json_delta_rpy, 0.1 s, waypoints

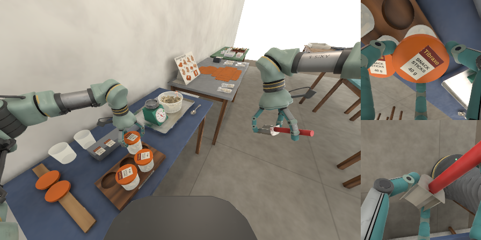R 445 -371 1047, -36 -31 -88, -55 83 -7, 89, tips 0 -11 147, 68 41 144, -54 42 145. L 503 239 928, -1 0 -100, 62 78 0, 78, tips 0 47 146, 41 -23 146, -41 -23 147. Base. Head 0 40. Camera 112 0 1370, 76 0 -65, 0 -100 0

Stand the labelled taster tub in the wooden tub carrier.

{"right": {"position": {"x": -0.7, "y": 0.7, "z": 0.6}, "rotation": {"roll": -0.1, "pitch": -0.1, "yaw": 0.0}, "grip": 0.53, "thumb": {"thumb_x": 0.0, "thumb_y": 22.4, "thumb_z": -13.7}, "index": {"index_x": -2.1, "index_y": -9.7, "index_z": 2.0}, "middle": {"middle_x": 5.2, "middle_y": -21.1, "middle_z": 1.6}}, "left": {"position": {"x": 13.4, "y": -22.7, "z": -5.1}, "rotation": {"roll": -0.5, "pitch": -0.5, "yaw": -4.2}, "grip": 0.45, "thumb": {"thumb_x": 0.0, "thumb_y": -9.2, "thumb_z": -1.4}, "index": {"index_x": -12.6, "index_y": 6.6, "index_z": -2.4}, "middle": {"middle_x": 13.1, "middle_y": 6.9, "middle_z": -2.4}}, "base": {"forward": -0.1, "left": 0.4, "turn_left": 0.0}, "head": {"pan": 0.1, "tilt": 0.0}}
